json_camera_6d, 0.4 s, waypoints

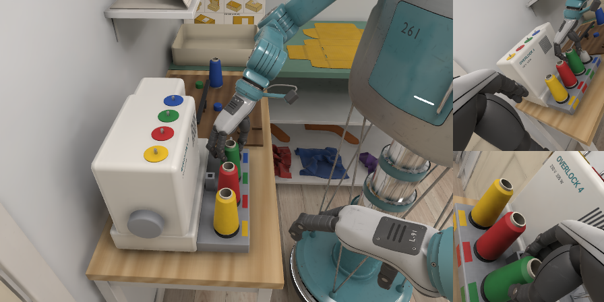R 10 1 738, 0 75 66, -80 40 -45, 35, tips 16 22 124, 22 71 125, 4 72 125. L 150 133 405, -7 55 83, 82 50 -26, 96, tips 15 12 123, 21 -106 124, 4 -106 125. Base. Camera 624, 0 -75 -66
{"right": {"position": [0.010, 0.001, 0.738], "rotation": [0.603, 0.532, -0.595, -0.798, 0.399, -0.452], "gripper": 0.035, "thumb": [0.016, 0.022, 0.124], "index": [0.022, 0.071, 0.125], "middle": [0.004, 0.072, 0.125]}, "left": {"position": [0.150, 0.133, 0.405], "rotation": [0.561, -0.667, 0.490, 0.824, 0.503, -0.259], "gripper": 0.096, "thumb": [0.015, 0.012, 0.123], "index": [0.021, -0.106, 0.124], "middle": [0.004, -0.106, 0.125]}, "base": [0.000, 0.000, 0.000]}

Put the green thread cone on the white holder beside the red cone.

{"right": {"position": [0.010, 0.000, 0.738], "rotation": [0.602, 0.534, -0.594, -0.799, 0.406, -0.444], "gripper": 0.036, "thumb": [0.016, 0.021, 0.124], "index": [0.022, 0.072, 0.125], "middle": [0.004, 0.073, 0.125]}, "left": {"position": [0.150, 0.134, 0.405], "rotation": [0.561, -0.667, 0.490, 0.824, 0.503, -0.259], "gripper": 0.096, "thumb": [0.015, 0.012, 0.123], "index": [0.021, -0.106, 0.124], "middle": [0.004, -0.106, 0.125]}, "base": [0.000, 0.000, 0.000]}
